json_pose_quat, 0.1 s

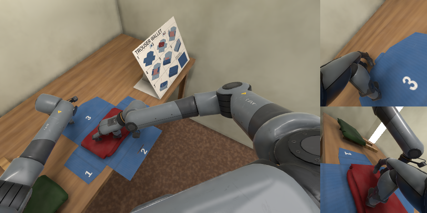R 481 105 32, 5 29 -96, 14 95 29, 29, tips 17 16 108, 27 78 109, 6 44 75, -13 40 66. L 670 279 5, -15 -7 -99, -89 -42 17, 30, tips 17 -15 108, 27 -80 109, 6 -43 75, -13 -41 67. Base. Camera 117 -24 689, 56 -20 -81, -34 -94 0
{"right": {"position": [0.481, 0.105, 0.032], "rotation": [0.016, 0.072, 0.986, 0.147], "gripper": 0.029, "thumb": [0.017, 0.016, 0.108], "index": [0.027, 0.078, 0.109], "middle": [0.006, 0.044, 0.075], "ring": [-0.013, 0.040, 0.066]}, "left": {"position": [0.670, 0.279, 0.005], "rotation": [0.072, 0.842, -0.532, -0.046], "gripper": 0.030, "thumb": [0.017, -0.015, 0.108], "index": [0.027, -0.080, 0.109], "middle": [0.006, -0.043, 0.075], "ring": [-0.013, -0.041, 0.067]}, "base": [0.000, 0.000, 0.000]}

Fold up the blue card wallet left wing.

{"right": {"position": [0.479, 0.103, 0.023], "rotation": [0.014, 0.072, 0.986, 0.151], "gripper": 0.032, "thumb": [0.017, 0.011, 0.108]}, "left": {"position": [0.670, 0.277, 0.003], "rotation": [0.075, 0.841, -0.533, -0.049], "gripper": 0.029, "index": [0.027, -0.076, 0.109], "middle": [0.006, -0.044, 0.075]}}
